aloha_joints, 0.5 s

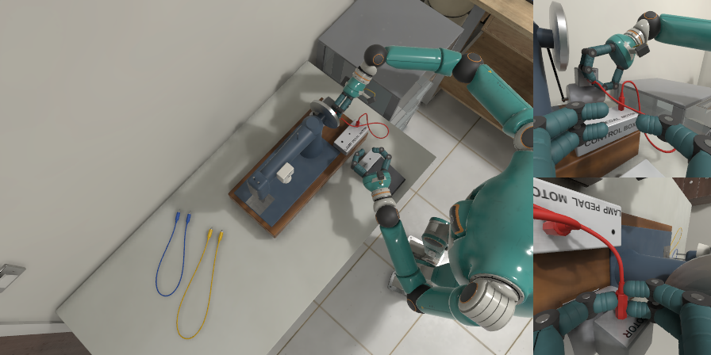R joints 74 58 -39 75 111 -67 -57, 625 -160 944, 19 74 -65, 12 63 76, 5, tips 0 -12 129, 12 9 130, -12 10 130. L joints 29 6 -27 116 -146 31 -111, 482 -101 938, 63 -78 3, -78 -63 -1, 27, tips 0 22 129, 12 -21 131, -12 -22 131. Torso joints 433. Base. Camera 472 492 2295, 19 -25 -95, -89 -45 -6
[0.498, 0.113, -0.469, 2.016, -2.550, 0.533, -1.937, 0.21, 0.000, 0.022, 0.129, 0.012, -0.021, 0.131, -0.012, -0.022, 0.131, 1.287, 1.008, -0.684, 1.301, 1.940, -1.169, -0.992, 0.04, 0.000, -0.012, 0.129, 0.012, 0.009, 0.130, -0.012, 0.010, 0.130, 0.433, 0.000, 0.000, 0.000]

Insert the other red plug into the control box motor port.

[0.499, 0.114, -0.469, 2.013, -2.548, 0.531, -1.937, 0.21, 0.000, 0.022, 0.129, 0.012, -0.021, 0.131, -0.012, -0.021, 0.131, 1.289, 1.007, -0.681, 1.296, 1.938, -1.170, -0.990, 0.00, 0.000, 0.001, 0.120, 0.012, -0.002, 0.124, -0.012, -0.001, 0.124, 0.434, 0.000, 0.000, 0.000]
